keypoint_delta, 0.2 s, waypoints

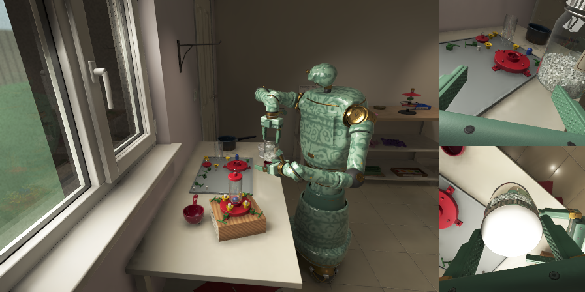R 261 463 1244, 1 100 1, 70 0 -72, 72. L 221 570 1166, -50 21 84, 86 0 51, 110. Base. Camera 1525, -1 37 93, 100 4 0

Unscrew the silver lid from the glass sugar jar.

R485483497529500506470499489 L500500501499501499500500499
